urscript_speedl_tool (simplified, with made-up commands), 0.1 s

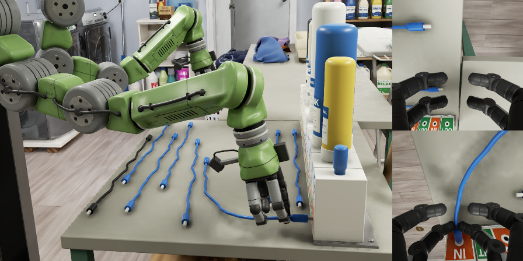R 129 427 831, 26 96 -6, 23 0 97, 27, tips 18 -21 130, 18 21 130, -18 7 143, -18 -11 144. L 41 373 1603, 29 96 -5, 17 0 99, 26, tips 18 21 131, 18 -21 130, -18 -21 130, -18 21 130. Base. Camera 463, -1 29 96, 100 4 0

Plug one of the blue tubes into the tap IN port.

right: speedl(in_tool([-0.043, -0.005, 0.002, 0.00, 0.00, 0.00]), a=5)
right: rq_move(202)
right: set_thumb([0.000, 0.000, 0.000])
right: set_index([0.000, 0.000, 0.000])
right: set_middle([0.000, 0.000, 0.000])
right: set_ring([0.000, 0.000, 0.000])
left: speedl(in_tool([0.000, 0.000, 0.000, 0.00, 0.00, 0.00]), a=5)
left: rq_move(201)
left: set_thumb([0.000, 0.000, 0.000])
left: set_index([0.000, 0.000, 0.000])
left: set_middle([0.000, 0.000, 0.000])
left: set_ring([0.000, 0.000, 0.000])
set_base([0.000, 0.000, 0.00])
